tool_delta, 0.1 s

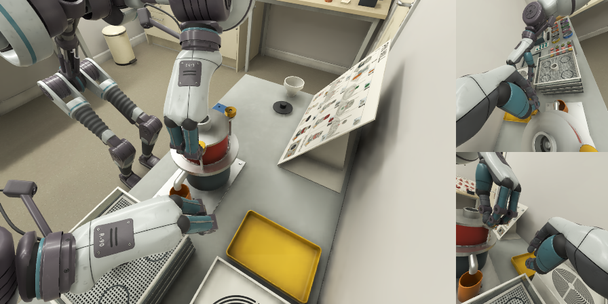R -64 360 134, 36 87 32, 89 -43 16, 15, tips 21 40 153, 30 76 154, 6 75 154. L -68 314 276, 0 100 -1, 6 1 100, 0, tips 32 -54 150, 33 -68 153, 9 -68 152. Base. Camera 540, 0 77 63, 100 -1 0

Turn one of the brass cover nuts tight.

R500501501500500500501t500500500i500500500m500500500 L496502503500501531501t492488495i498509497m499506498 B500500500
